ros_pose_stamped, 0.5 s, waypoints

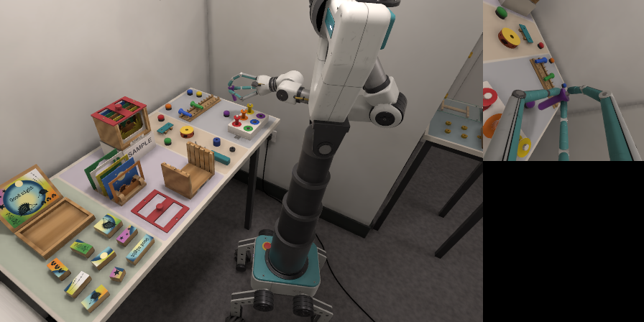R 326 -475 967, 86 -36 -35, -13 -84 53, 18, tips 0 -13 198, 14 8 199, -14 9 199. Base. Camera 180 680 1595, 5 -74 -68, -99 -11 4
pose: {position: {x: 0.3260, y: -0.4749, z: 0.9667}, orientation: {x: 0.819, y: 0.083, z: 0.499, w: 0.271}}
gripper: {position: 0.0177}
thumb: {thumb_x: 0.0000, thumb_y: -0.0135, thumb_z: 0.1985}
index: {index_x: 0.0137, index_y: 0.0081, index_z: 0.1993}
middle: {middle_x: -0.0137, middle_y: 0.0087, middle_z: 0.1989}
base: {forward: 0.0000, left: 0.0000, turn_left: 0.000}

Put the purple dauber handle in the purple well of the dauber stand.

pose: {position: {x: 0.2387, y: -0.4618, z: 0.9675}, orientation: {x: 0.754, y: 0.041, z: 0.575, w: 0.315}}
gripper: {position: 0.0030}
thumb: {thumb_x: 0.0000, thumb_y: 0.0061, thumb_z: 0.1913}
index: {index_x: -0.0119, index_y: -0.0068, index_z: 0.1877}
middle: {middle_x: 0.0114, middle_y: -0.0053, middle_z: 0.1879}
base: {forward: -0.0001, left: 0.0000, turn_left: 0.000}
